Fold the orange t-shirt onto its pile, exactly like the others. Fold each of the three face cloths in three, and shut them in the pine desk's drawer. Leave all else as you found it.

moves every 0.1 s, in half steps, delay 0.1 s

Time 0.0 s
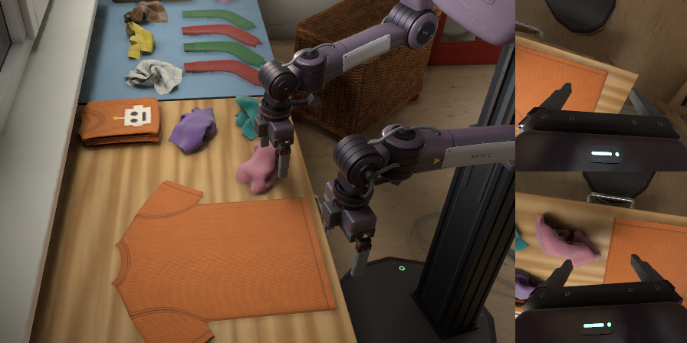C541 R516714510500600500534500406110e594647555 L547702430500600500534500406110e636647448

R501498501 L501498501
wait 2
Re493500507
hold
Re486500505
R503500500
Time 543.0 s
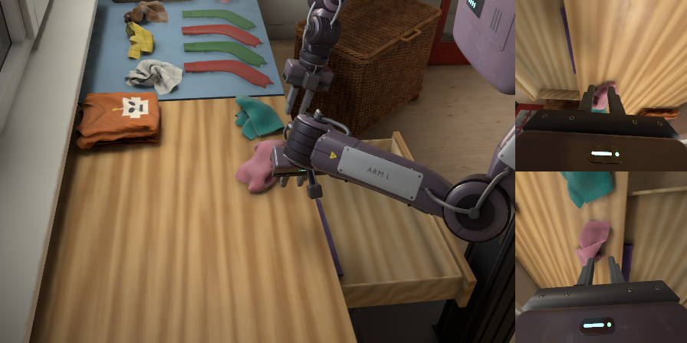C541 R529705544475595482595528514026e594603604 L525705479491591541401497486025e589646402

R515512505487516518500
R521514505484520524500
R521512505482520525500
R518512505482520525500
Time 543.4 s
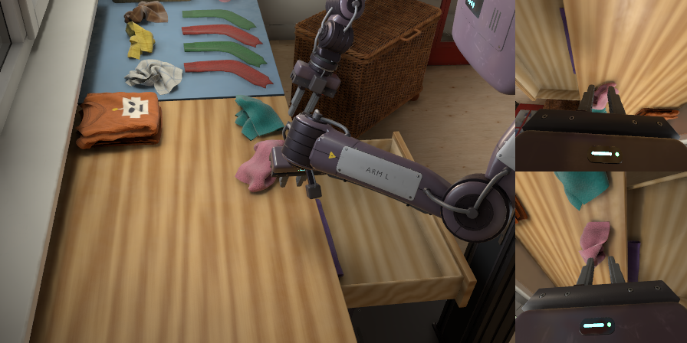C541 R532708545461589477592540499026e596597606 L525705480491591541401497486025e589646402

R515512505482520525500
R515514505482520525500
R515516505484520524497
R516516502484520524500
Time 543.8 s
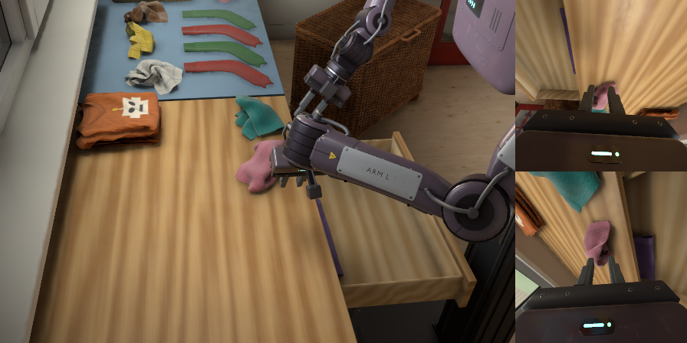C541 R535711547442577473581554480026e600597606 L525705479491591541401497485025e589646402

R514516500484518524500
R513516502484518524500
R513518502485518522500
R513520502487518521500e536558474
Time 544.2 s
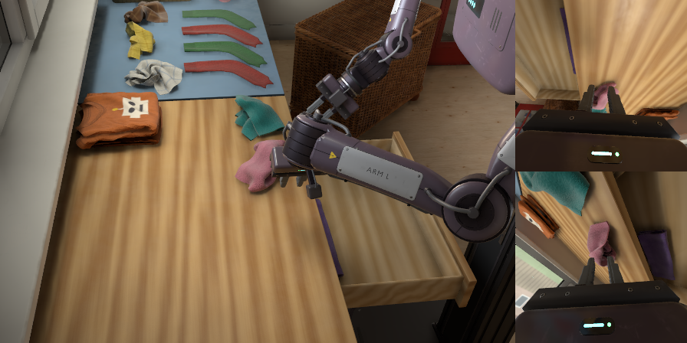C541 R538715548426562474567564462023e608608604 L525705479491591541401497486025e589646402

R513520502485518522500e534560469
R511520500484518521500e538560464
R510520502485518519500
R508518500487518521500
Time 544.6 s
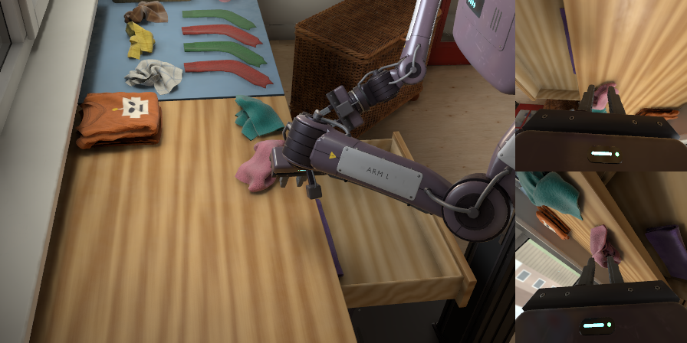C541 R540721548413545479548568444023e618625595 L525705479491591541401497486025e589646402

R508520500485518522500
R506520500485516519500
R503518500487516518500
R497516500490514515500
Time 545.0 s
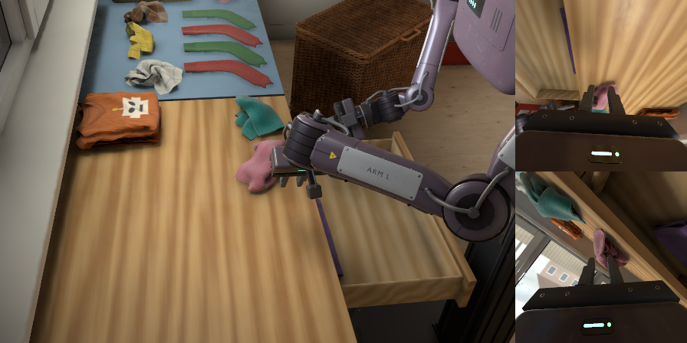C541 R541725549406531485532567433023e623634586 L525705479491591541401497486025e589646402

R496516498491512514500
R492516497493510512500
R489516497491510511500
R484514498491510511500
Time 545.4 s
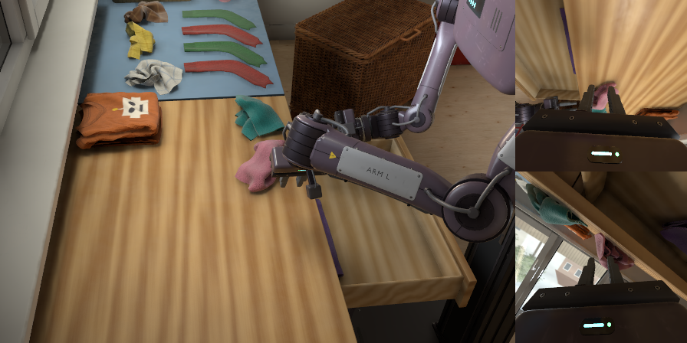C541 R539729548402519493518564425023e626645571 L525705479491591541401497486025e588646402

R485514495493510510500
R492508494
R499502499500502503500
hold
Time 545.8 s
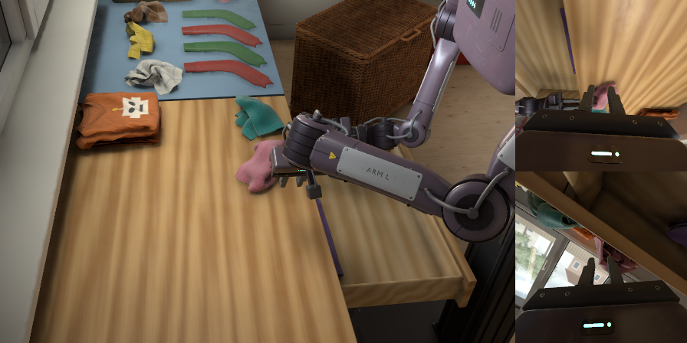C541 R536731548401514497512562423023e625650564 L525705479491591541401497485025e588646402

hold
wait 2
R503498497
R504498499
hold
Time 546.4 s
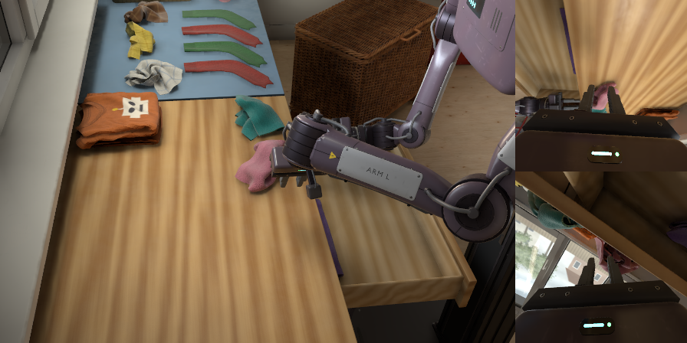C541 R536731548401514497511563423023e624650563 L525705479491591541401497486025e588646402

hold
hold
R489500497500500500497
R477502496
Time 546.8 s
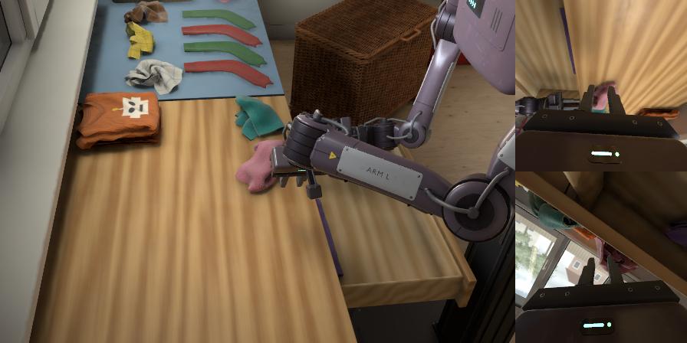C541 R536731548401514497511563423023e625650563 L525705479491591541401497486025e588646402

R473504495
R475504496
R477502496497500500500
R479502498
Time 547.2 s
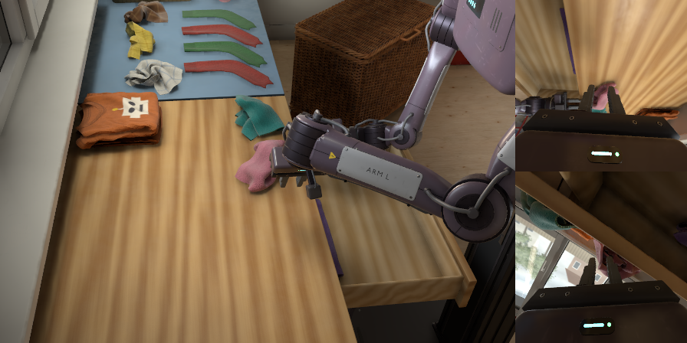C541 R530732547401514497511562423020e621651562 L525705479491591541401497485025e588646402

R480502497
R482502498
R482502498
R482502498500500500497
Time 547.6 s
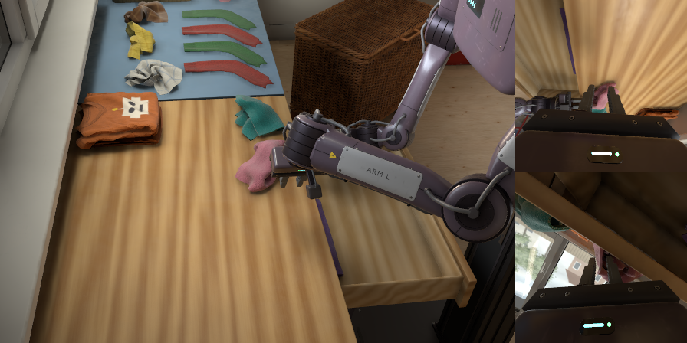C541 R525733547401514497511561422020e619652560 L525705479491591541401497486025e589646402

R484500498
R487498498
R493500498
hold
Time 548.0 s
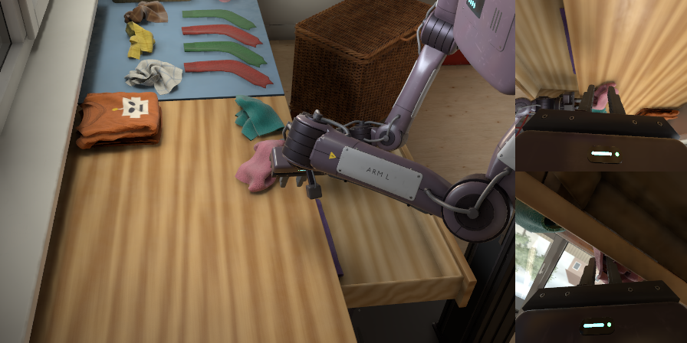C541 R522733547401514497511561422017e616653559 L525705479491591541401497486025e589646402

hold
R503498500
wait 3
R501498499501500501483
hold
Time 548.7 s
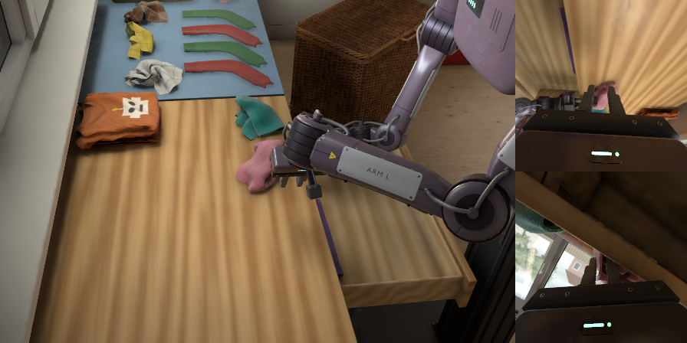C541 R522734547401514497511562422017e616653559 L525705479491591541401497486025e589646402

hold
hold
hold
hold
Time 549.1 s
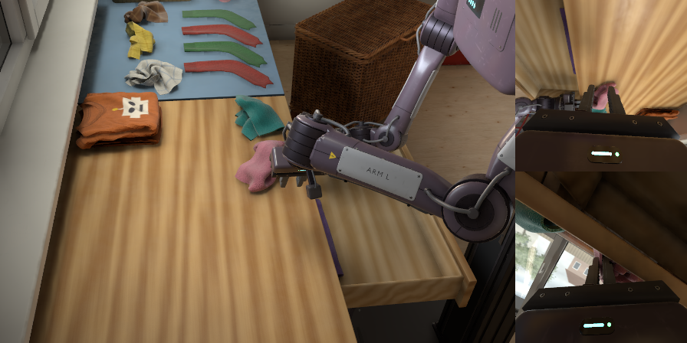C541 R522734547401513497511562422003e616653559 L525705479491591541401497486025e589646402

hold
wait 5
R503478500502496496500 L504498477507500502500
R504460499503490492500 L504498458514500503500
R507454496503488489500 L506498451516500502500
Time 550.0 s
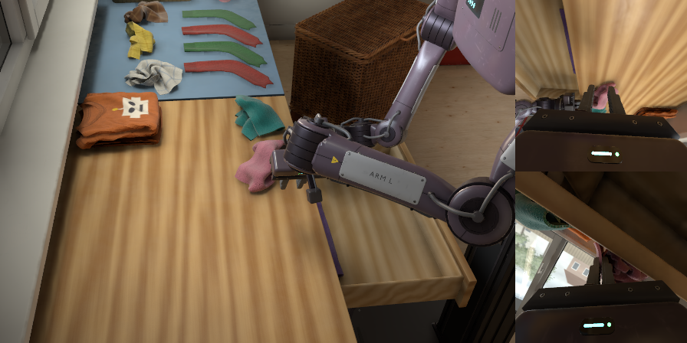C541 R522729547402517494516562423003e618649567 L525705475490588546401496485025e592647398

R506452495503488489500e497450579 L507498455517502501500
R503452494505488490500e489448573 L506498456517502501500
R502454496505488490500 L504498455516500502500
R503454494505486487500 L506498456516500502500
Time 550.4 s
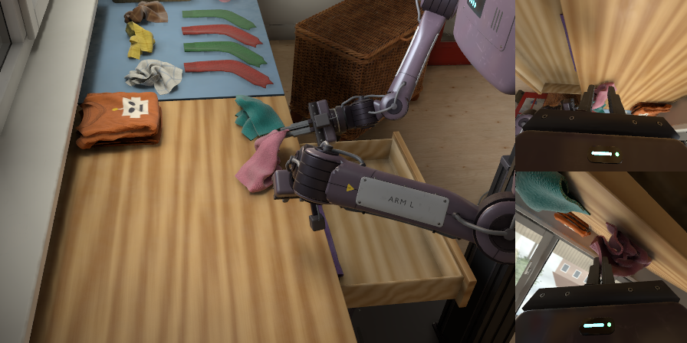C541 R523721546404524487526563426003e617641580 L526705467490583555401498486025e596646392

R502450493506484483500 L504496458517500501500
R502452490506482483500 L506496459517500501500
R500452489506482483500 L504498461516500502500
R500450489508482482500 L504498461516500502500
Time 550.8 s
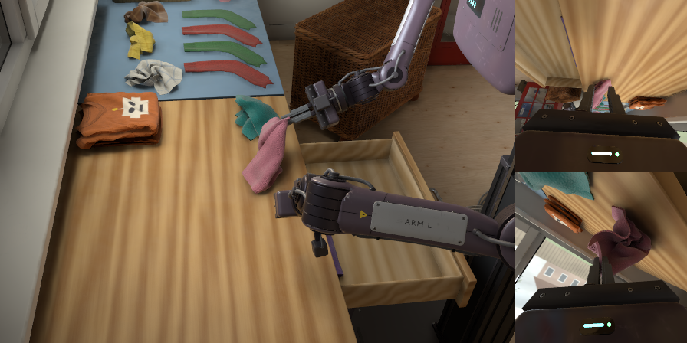C541 R523709545411538476544561434003e612623597 L527704457489575566401498485025e603645385

R499450487508480482500 L504498463517500501500
R499450484505480482500 L504498463514500500500
R499450482505482482500 L505498465514500500500
R499450482508482482500 L504496466513500502500
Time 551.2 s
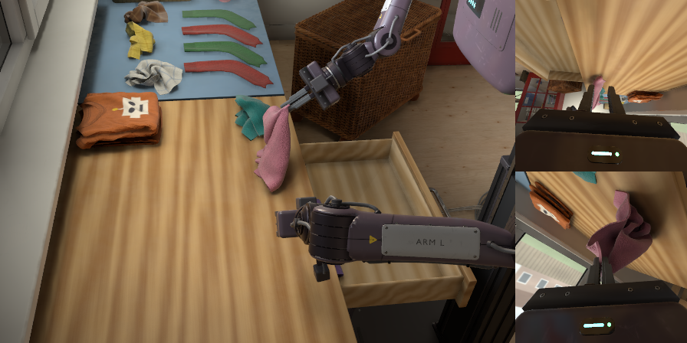C541 R522700542420550467559557443003e605609604 L527704450489568573401499485025e605644382

R499448479508480482500 L504496463513500502500
R499448476505480482500 L504494463513500502500
R498446474506480480500 L505496465511500503500e495482477
R500444470506480480500 L503496465511500503500e491474470
